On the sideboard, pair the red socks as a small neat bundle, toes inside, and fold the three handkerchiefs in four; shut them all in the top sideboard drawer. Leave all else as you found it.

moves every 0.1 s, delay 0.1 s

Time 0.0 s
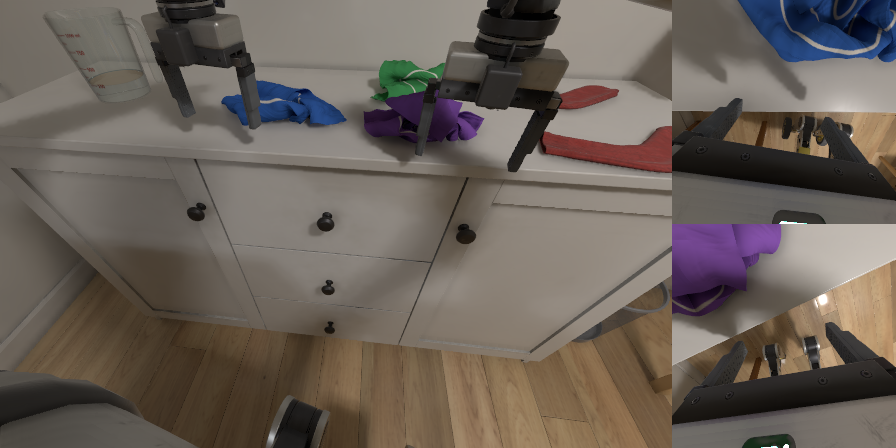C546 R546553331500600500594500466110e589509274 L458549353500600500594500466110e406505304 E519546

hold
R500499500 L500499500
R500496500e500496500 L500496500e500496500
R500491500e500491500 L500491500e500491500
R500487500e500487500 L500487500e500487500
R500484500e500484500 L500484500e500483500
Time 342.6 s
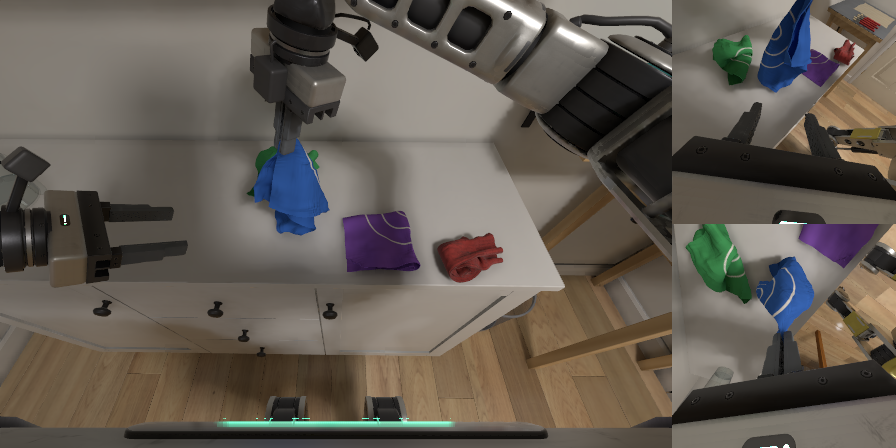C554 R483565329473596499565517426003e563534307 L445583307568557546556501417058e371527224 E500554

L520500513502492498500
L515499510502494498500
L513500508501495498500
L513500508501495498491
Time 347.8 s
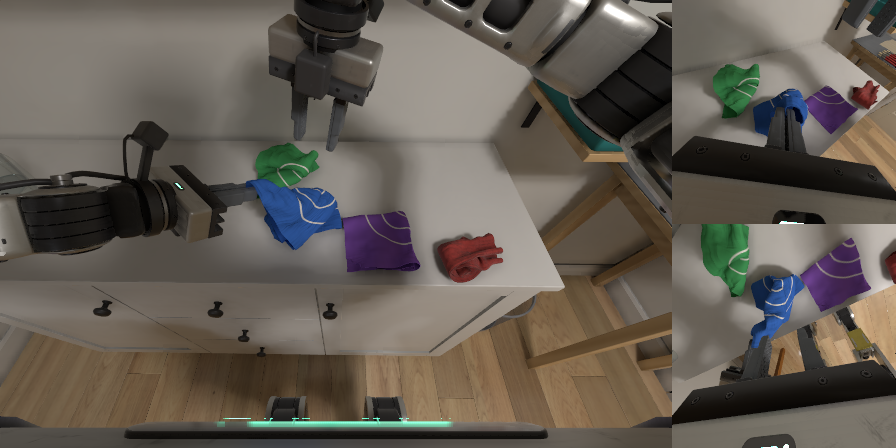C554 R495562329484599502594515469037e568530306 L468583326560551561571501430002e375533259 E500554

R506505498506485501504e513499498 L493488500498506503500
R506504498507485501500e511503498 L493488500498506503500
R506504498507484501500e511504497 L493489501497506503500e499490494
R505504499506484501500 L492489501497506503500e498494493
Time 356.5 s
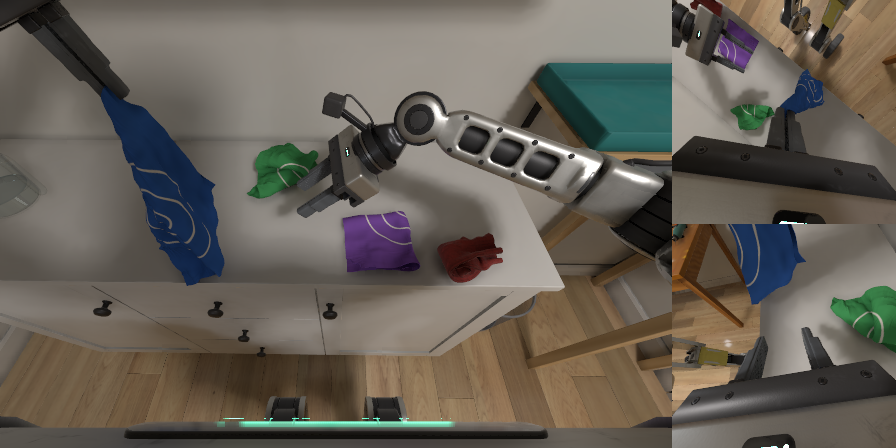C554 R487588325424564495493501600049e591558291 L441542324533594492413527458002e383509271 E500554

R502497499500503500500 L500498507498482502500
R502498499500504500500 L500499507498482502500e502494500
R501498499500504500500 L500499506498483502500
R500498498500503500500 L500499504497483502500
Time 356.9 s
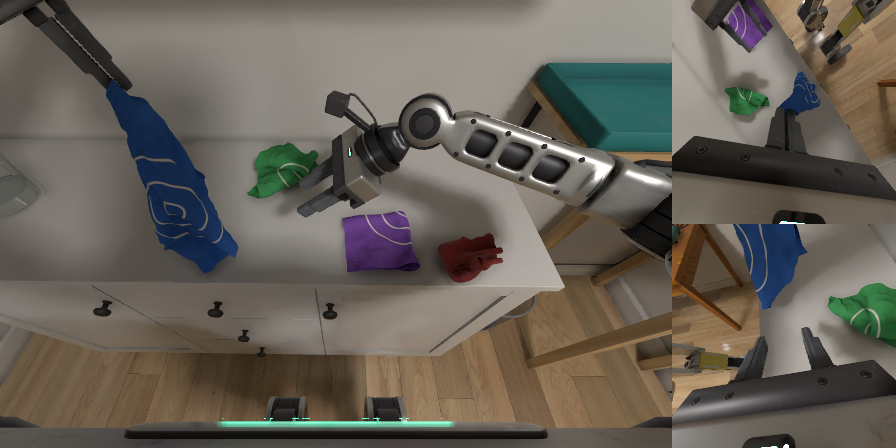C554 R488587324423564499499501600049e593557290 L441542327531595498427522435002e384507271 E500554

R500499498500503501500 L500500502495483501500
R501499498500503501500 L500500500495483500500
R501499498 L501500500495482500500
R501498498500502500500 L500500500494482500500
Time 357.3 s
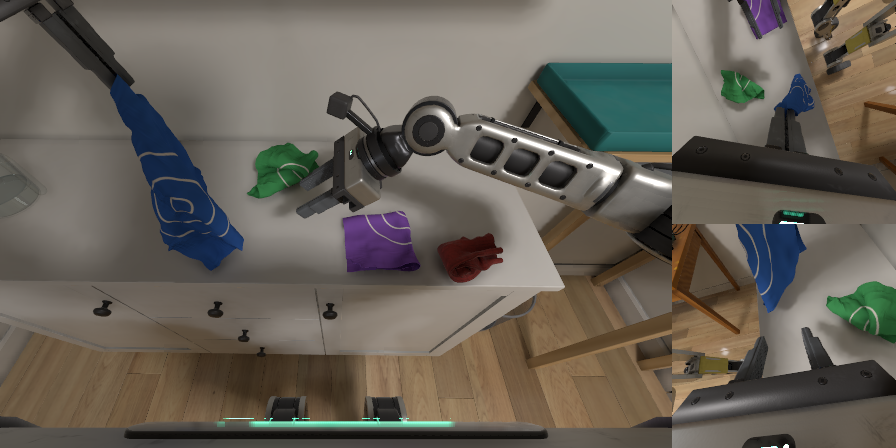C554 R488586323423564502503501600049e594557289 L441542328530595500446517418002e384506271 E500554

R500499498500503500500 L500500500494483500500
R500499498500503501500 L500500500494483500500e500495497
R501499498500503501500 L500500499495483500500
R501498498 L500500500495483500500
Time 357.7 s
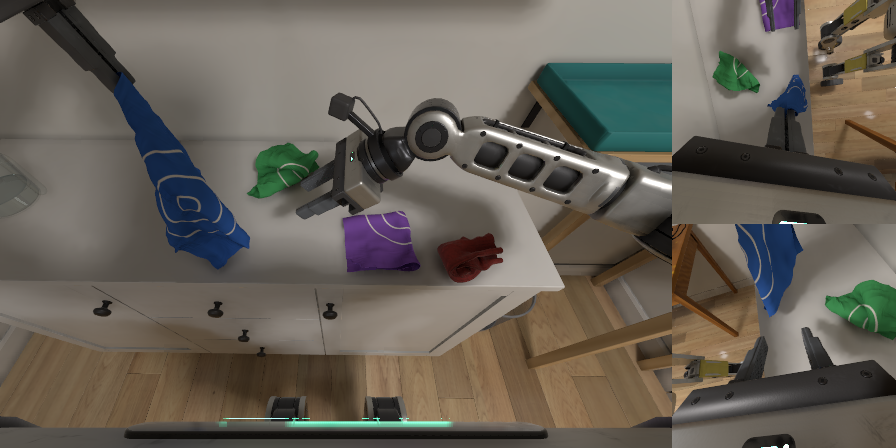C554 R488585322423563505507501600049e595557289 L441542328530595499469509405002e384505271 E500554

R501498499500502500500 L500500500494483500500
R501499499500503500500 L500500500494482500500
R501499498500503501500 L500500500495482500500
R500499497500503501500 L500500500495483500500
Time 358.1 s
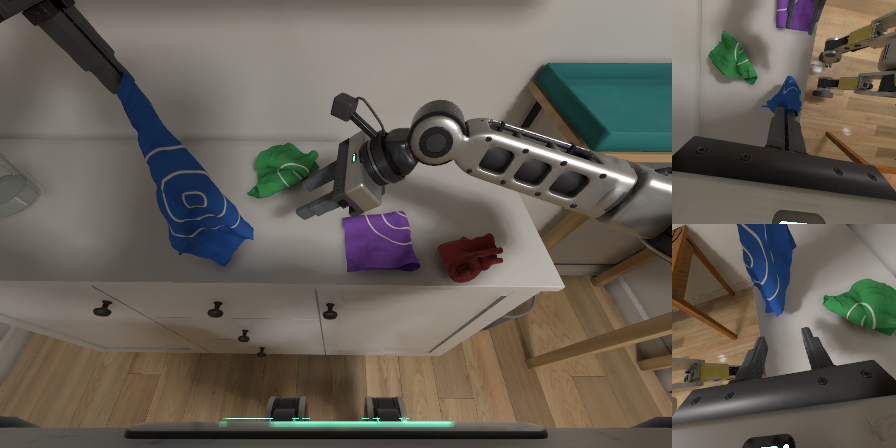C554 R489585322423563508511501599049e597557288 L441542327530595499495501400002e384504270 E500554

R500498498 L500500500494483500500
R500499498500502500500 L500500500494483500500
R501499498500503501500 L500500500495483500500e501495498
R501499498500503501500 L500499500495483500500
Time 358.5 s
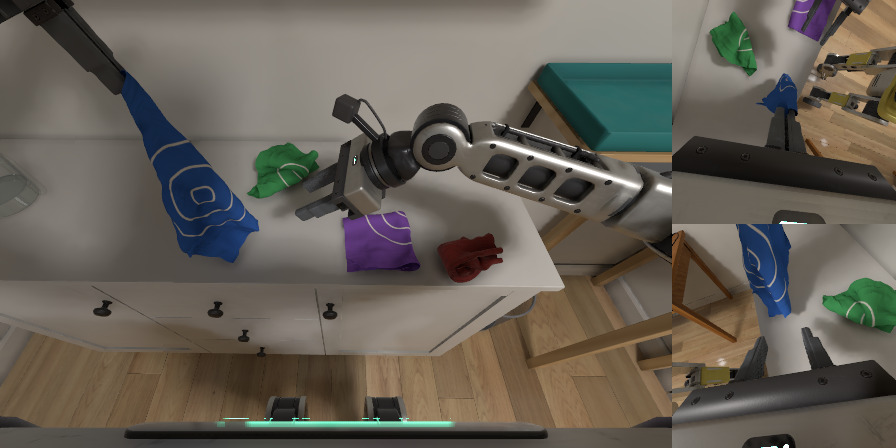C554 R489584321422562511514501599049e598557287 L441542328530595499520493402002e384504270 E500554

R501498498501503500500 L500499500495483500500
R500499498500503500500 L500500500494482500500
R500500498500502500500 L500501500494482500500
R500499498500502501500 L500500500495483500500
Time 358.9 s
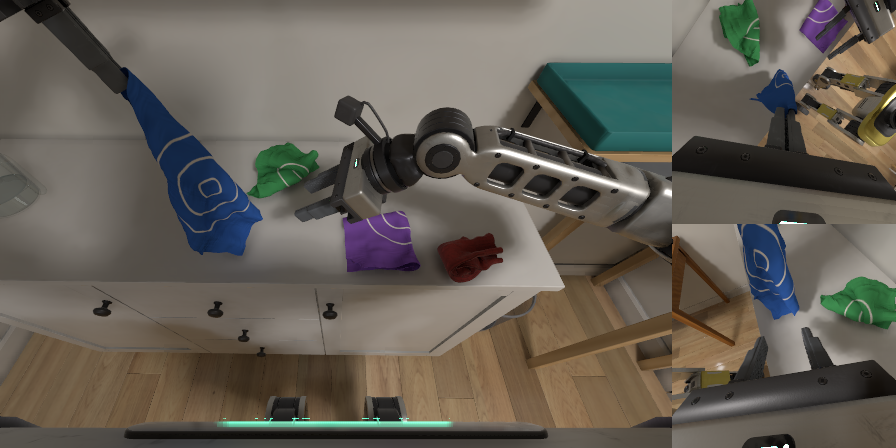C554 R489584320422562514519501598049e599558286 L441541328530595499545485412002e385502269 E500554

R500499498500502501500 L500500500495484500500
L500500500497490500500
hold
hold
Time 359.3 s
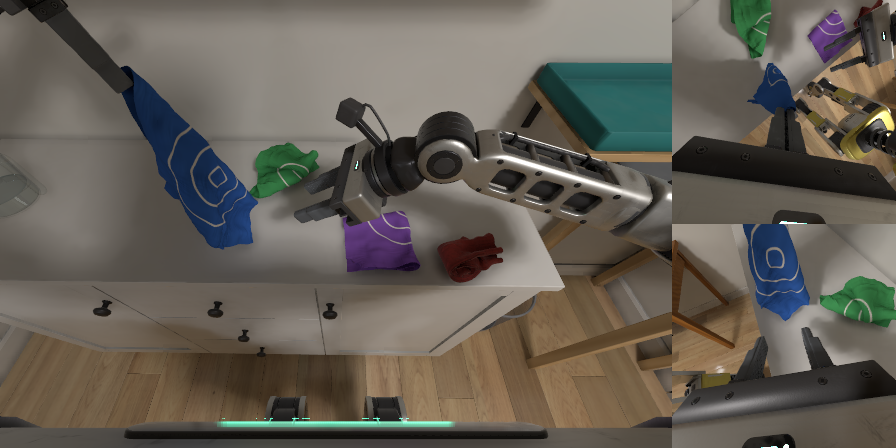C554 R489583319422561516521501598049e599558286 L441541328530595500560481422002e385502269 E500554

hold
R500500499500502500500 L500500500497493500500
L500500500495485500500e501495498
R500499498501503500500 L500500500495482500500
